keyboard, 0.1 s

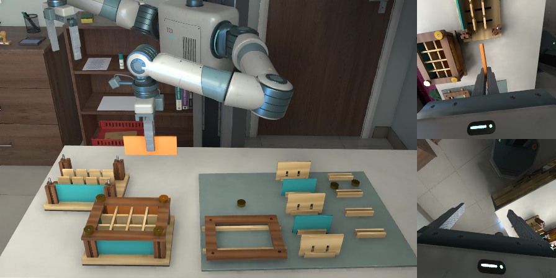R -510 490 1390, 0 100 0, 77 0 -63, 128. L -159 623 969, 1 100 1, 0 -1 100, 5. Base. Camera 801, 1 52 85, 100 -1 0

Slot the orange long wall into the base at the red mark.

L> a23 w7 x5
